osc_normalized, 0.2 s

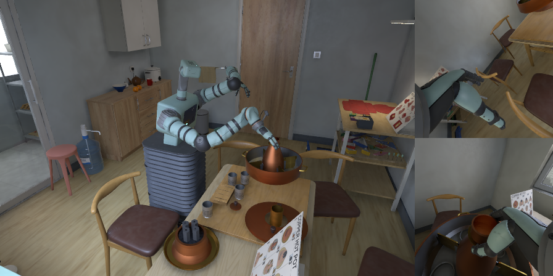R 723 -230 1076, 48 31 -82, 54 -84 -1, 47, tips 9 11 104, 17 68 105, 3 72 105. L 352 446 1127, 0 0 -100, -100 9 0, 81, tips 13 10 103, 18 -89 104, 3 -90 105. Base. Camera 876 -1447 1658, -36 83 -42, 92 39 -1

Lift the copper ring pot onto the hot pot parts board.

[0.119, 0.176, 0.001, 0.000, 0.000, 0.000, 0.20, 0.000, 0.000, 0.000, 0.000, 0.000, 0.000, 0.000, 0.000, 0.000, -0.002, 0.002, 0.000, 0.000, 0.000, 0.000, -1.00, 0.000, 0.000, 0.000, 0.000, 0.000, 0.000, 0.000, 0.000, 0.000, 0.000, 0.000, 0.000]
